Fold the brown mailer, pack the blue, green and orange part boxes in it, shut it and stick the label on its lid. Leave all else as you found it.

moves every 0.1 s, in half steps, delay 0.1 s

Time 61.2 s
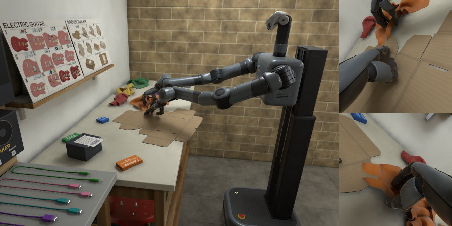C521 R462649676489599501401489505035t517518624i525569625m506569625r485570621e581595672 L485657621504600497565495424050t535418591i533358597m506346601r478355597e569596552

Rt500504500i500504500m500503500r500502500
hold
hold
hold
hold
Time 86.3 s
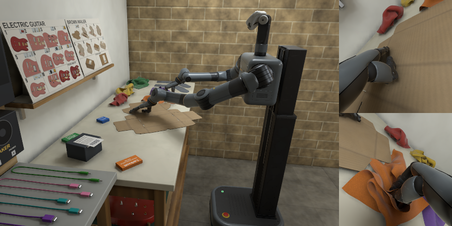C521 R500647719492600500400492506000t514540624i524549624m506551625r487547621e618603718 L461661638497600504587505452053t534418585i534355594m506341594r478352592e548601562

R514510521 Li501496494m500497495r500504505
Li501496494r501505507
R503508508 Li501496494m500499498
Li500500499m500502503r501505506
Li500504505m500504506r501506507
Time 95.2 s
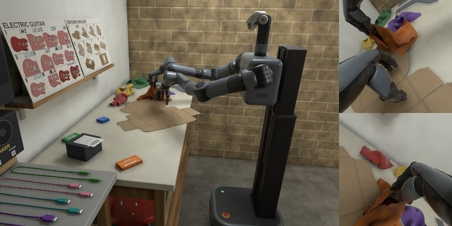C521 R466622711483598505405483526000t511541623i523547624m506553627r487547621e585601708 L491641667501600499548498412067t517495624i527411625m506411625r484411621e545592568

hold
Lt505498500i500496500m500496500r500497500
Lt517484500i500498501m500485499r499490500
Lt517479501i501485497m500485499r499485498
Lt513469496i502485497m500485499r499485497
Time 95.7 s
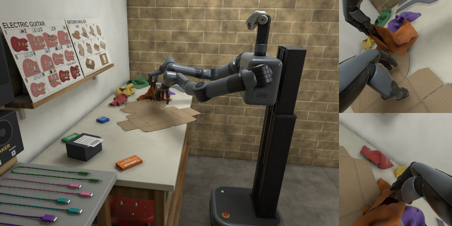C521 R466622711483599505405483526000t511541623i523547624m506553627r487547621e585601708 L491641667501600499548498412064t530483624i528406625m506399624r483402621e545592568

Lt505466490i502485497m500485497r499485496
Lt502466486i502485495m500485496r499485495
Lt500469482i502486494m500485495r499486494
Lt499473479i501487494m500485494r499486493
Lt499477478i501488493m500485493r499486492
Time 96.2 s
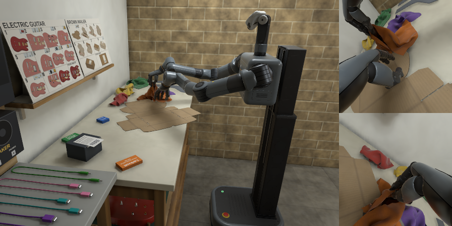C521 R466622711483599505405483526000t511541623i523547624m506553627r487547621e585601708 L491641667501600499548498412040t535435605i531381617m506377619r481379613e545592568

Lt499483483i501491494m500486493r499487491
Lm500490494r499490493
Li501494496m500492496r499493495
L500502500498498501500m500494497r500495497
L505514507490490501500i501494496r500496497
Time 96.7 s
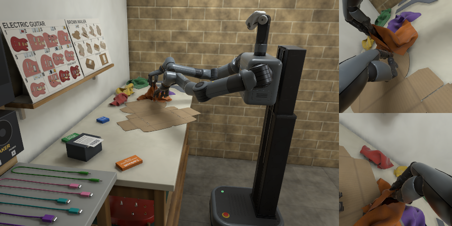C521 R466622711483599505405483526000t511541623i523547624m506553627r487547621e585601708 L491641667501600498548498412036t534418588i531372612m506359610r479363603e545592568

L511528513482480502500i501495495m500495497r500496497
L512540517479478501500i501495495m500496497r500496497e518484551
L508548516482480502500i501494494m500496497r500497497e518478557
L501548510490488501500i501491492m500496498r500497497e517486543
L499546504496496501500i501491491m500497498e514494527
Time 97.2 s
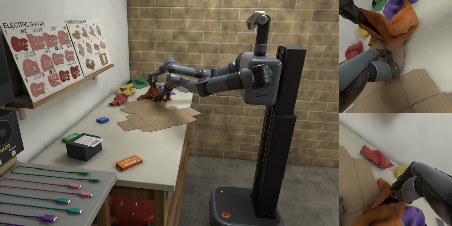C521 R466622711483599505405483526000t511541623i523547624m506553627r487547621e585601708 L493652670501598483562486423043t534418588i533363603m506353606r478358598e550588581

L500542500i501493493m500497498e510498516
R500498500 L501542497i501496495m500498499e511502513
R498494501 L501536496i501496495m500503505e509502514
R496488501 L501528496494500494500i501496494m500505507
R496484499 Li500497495m500511514
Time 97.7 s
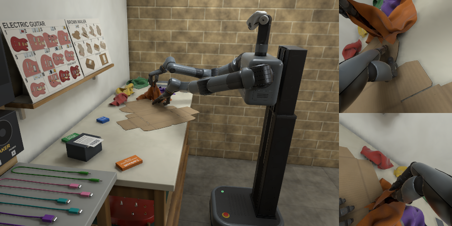C521 R467620710483598505405483526000t511541623i523547624m506554627r487547621e585601708 L492657672497599487563492423055t534418588i534351589m506341593r478356596e550588581

R497482497 Lm500511514r500501502
R499480496 Li500501502m500511514r500503504
R497480499t510535482 L506518492i500503505r500504505
R497478499 Li499506508m500510512
R497476499 Li499508511m500508510r500502503
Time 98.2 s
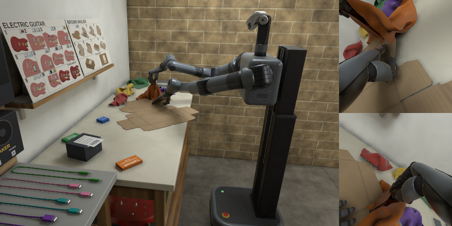C521 R467616709484599505405483526000t511542623i523547624m506554627r487547621e584600709 L492657672496599488563494423054t534418588i534351588m506343596r478357599e550588581

R499472496 Li499510512m500505507r500500501
R499470496 Li499510512m500502503r500498498
R497470499 Li499510512m500499500r500496494
R497470499
R499462498 Lr500496494
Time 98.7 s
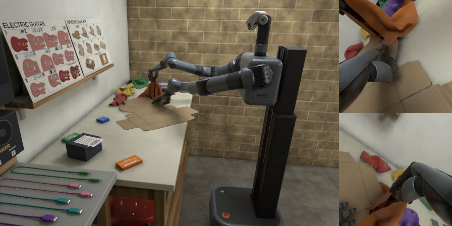C521 R467611708483598505405483526000t511542623i523547624m506554627r487547621e584598709 L492657673495599489563495423055t534418588i534353590m506340592r478355596e550589580

R500466500 Li499510512m500504506r499496494
R500476500 Li499510512m500507510r499496494
Lt501501501m500510514r500496494
R496488501 Lt501501502i499510512r500496494
R496488501 Lt500501503r500496494
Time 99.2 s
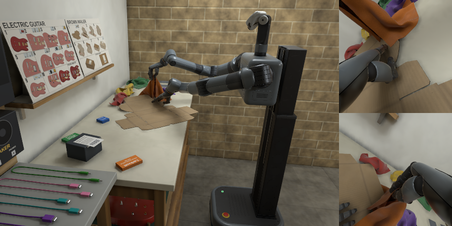C521 R468608708483598505405483526000t511542623i523547624m506554627r487547621e583597709 L492656673495599491563496422056t535418589i534352590m506339590r478352592e549589579

Lt500500502i499510512m500510514r500499499
Lr500502502
Lr500503504
R499492503 Lt500500499r500504505
R493508511 Lr500503504
R487526522 Li499510512
